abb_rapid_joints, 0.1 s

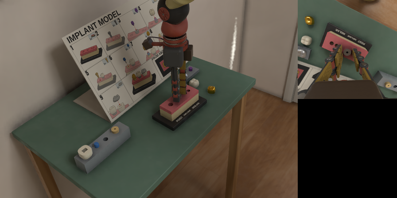R joints -1 53 24 71 0 32 154, 701 7 82, 0 0 -100, -45 89 0, 28. Torso joints 417. Camera 170 646 747, 55 -54 -64, -74 -66 -9
MoveAbsJ [-0.6,53.3,23.8,70.5,-0.4,31.9,154.0], vmax, fine, tool0;
g_MoveTo 28.3;
Set_torso [416.6];

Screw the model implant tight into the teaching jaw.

MoveAbsJ [-0.6,53.2,24.0,70.5,-0.4,31.9,127.5], vmax, fine, tool0;
